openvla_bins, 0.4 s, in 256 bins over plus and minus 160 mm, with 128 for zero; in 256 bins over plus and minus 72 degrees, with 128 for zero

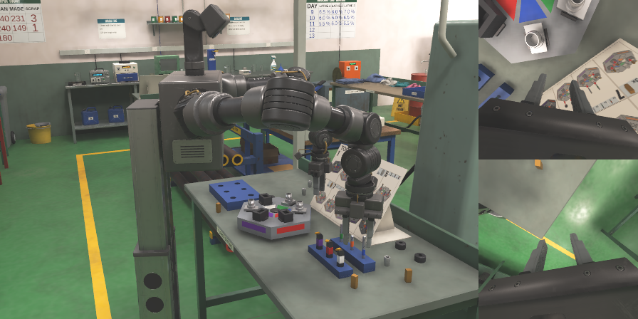R 296 203 1168, 3 96 27, 93 7 -36, 44. L 309 117 1805, 2 96 27, 53 -24 81, 44. Base. Camera 751, -2 -96 -27

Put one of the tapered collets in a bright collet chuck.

128 128 128 128 128 128 102 126 112 185 128 130 129 102 128 128 128
